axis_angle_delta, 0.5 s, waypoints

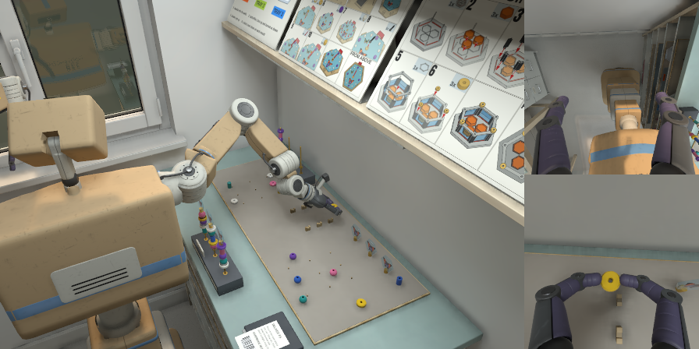R 40 -776 55, 0 -75 -66, -100 0 0, 22, tips 0 -21 130, 0 18 130. L 397 98 320, 0 0 -100, 0 -100 0, 126, tips 0 75 146, 0 -74 147. Base. Camera -953 -87 1001, 77 -32 -56, -42 -91 -5

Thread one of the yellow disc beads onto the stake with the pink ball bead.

right position: 10.8 2.1 6.1; rotation: 0.00 -0.04 1.00 3.7; gripper: 0.9; thumb: 0.0 0.2 0.0; index: 0.0 -0.4 -0.1
left position: 0.0 0.0 0.0
base: 0.0 0.0 0.0
